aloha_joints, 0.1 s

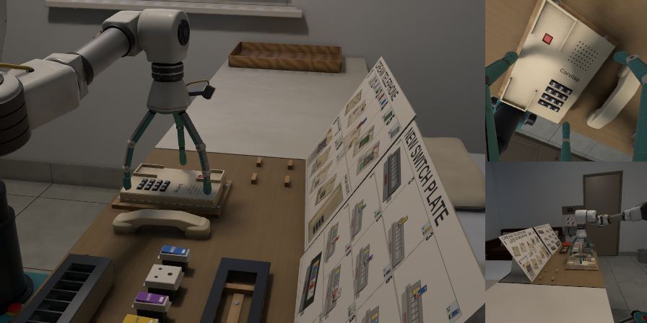R joints 84 40 -76 123 82 -101 169, 530 -104 835, 2 -2 -100, 2 -100 2, 169, tips 0 -92 200, 79 45 199, -78 45 199. Torso joints 247. Camera 809 -1050 1295, -13 91 -40, 99 15 2
[1.464, 0.693, -1.320, 2.138, 1.439, -1.771, 2.953, 0.97, 0.000, -0.092, 0.200, 0.079, 0.045, 0.199, -0.078, 0.045, 0.199, 0.247]

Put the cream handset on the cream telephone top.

[1.468, 0.702, -1.321, 2.139, 1.443, -1.770, 2.827, 0.87, 0.000, -0.082, 0.199, 0.069, 0.040, 0.199, -0.069, 0.040, 0.199, 0.247]
